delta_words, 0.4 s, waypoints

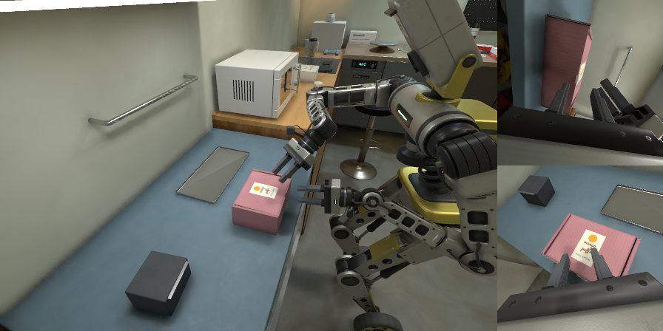R 94 495 638, -67 71 -24, -33 0 94, 40. L 168 547 597, -93 17 31, -16 -98 6, 40. Base. Camera 651, -1 58 81, 100 2 0

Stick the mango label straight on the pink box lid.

done
